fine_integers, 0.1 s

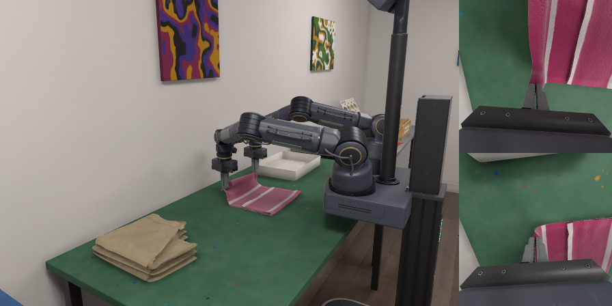R 612 -112 887, 0 0 -100, -100 1 0, 3. L 614 155 887, 0 0 -100, -100 1 0, 3. Base. Camera -261 1393 1416, 55 -80 -24, -83 -56 -2
61211,-11197,88655,-22066,22319,-29,335,61426,15500,88720,22138,-22291,59,315,0,0,0

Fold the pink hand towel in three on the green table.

59021,-11362,90184,-22117,22358,-49,359,59278,15632,90129,22163,-22275,-36,342,-3,-1,-1
